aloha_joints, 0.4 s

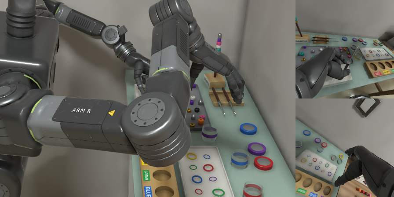R joints 111 35 -73 114 -106 101 -106, 470 -98 1055, 0 0 -100, 100 0 0, 96, tips 15 -12 123, 21 106 124, 4 106 125, -13 107 122, -28 104 102. L joints 108 105 -121 127 111 -24 21, 369 293 854, 4 -75 -66, -100 -8 3, 9, tips 15 -29 125, 16 -64 125, 7 -43 69, -10 -42 61, -21 -39 56. Torso joints 204. Base. Camera 235 -1071 1584, 8 87 -48, 100 -7 4
[1.893, 1.833, -2.109, 2.217, 1.941, -0.419, 0.368, 0.10, 0.015, -0.029, 0.125, 0.016, -0.064, 0.125, 0.007, -0.043, 0.069, -0.010, -0.042, 0.061, -0.021, -0.039, 0.056, 1.945, 0.615, -1.267, 1.989, -1.847, 1.757, -1.843, 1.00, 0.015, -0.012, 0.123, 0.021, 0.106, 0.124, 0.004, 0.106, 0.125, -0.013, 0.107, 0.122, -0.028, 0.104, 0.102, 0.204, 0.000, 0.000, 0.000]

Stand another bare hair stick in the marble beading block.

[1.926, 1.858, -2.099, 2.167, 2.023, -0.491, 0.277, 0.11, 0.016, -0.028, 0.125, 0.016, -0.065, 0.125, 0.007, -0.042, 0.073, -0.010, -0.042, 0.064, -0.021, -0.038, 0.059, 1.946, 0.614, -1.268, 1.989, -1.847, 1.757, -1.843, 1.00, 0.015, -0.012, 0.123, 0.021, 0.106, 0.124, 0.004, 0.106, 0.125, -0.013, 0.107, 0.122, -0.028, 0.104, 0.102, 0.204, 0.000, 0.000, 0.000]
